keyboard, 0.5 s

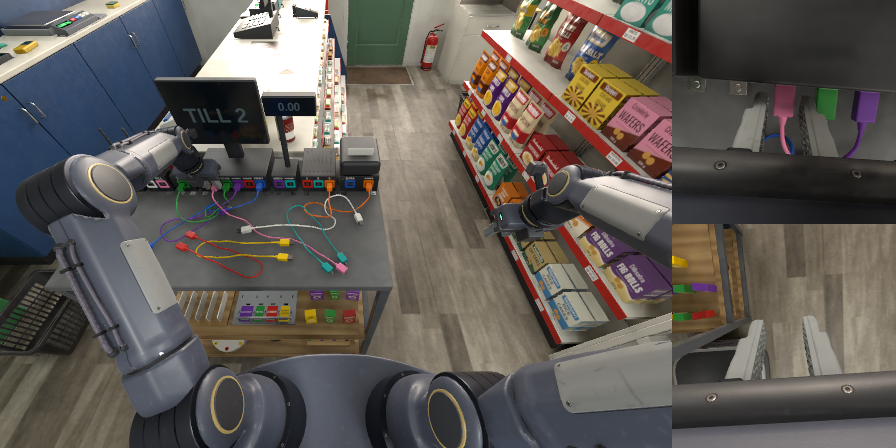R 382 495 367, 0 94 34, 100 0 1, 31. L -392 575 610, 0 94 35, 100 0 0, 26. Base. Head 0 52. Camera 1506, 0 79 62, 100 0 0

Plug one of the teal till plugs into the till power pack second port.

L> d71 r28 s51 e26 z3
